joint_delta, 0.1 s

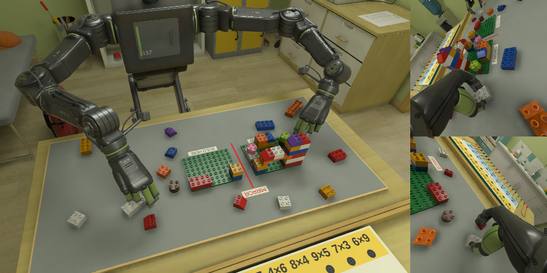R joints 83 35 -79 75 73 -60 18, 639 -156 64, -1 1 -100, 91 41 0, 48, tips 15 15 125, 24 78 125, 6 78 125, -10 41 64, -22 39 58. L joints 97 65 -108 68 131 -62 -67, 530 412 32, 1 0 -100, -54 84 0, 26, tips 15 -28 123, 23 -69 124, 6 -69 124, -10 -40 64, -21 -39 58. Torso joints 306. Base. Camera 1051 -123 673, -66 22 -71, 31 95 1

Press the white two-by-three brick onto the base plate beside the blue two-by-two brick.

R487522520470557507383499t500500500i500500500m500500500r500500501l501500501 L501499501499500499501484t504464484i498519494m499517493r500500497l501500498 B500500500
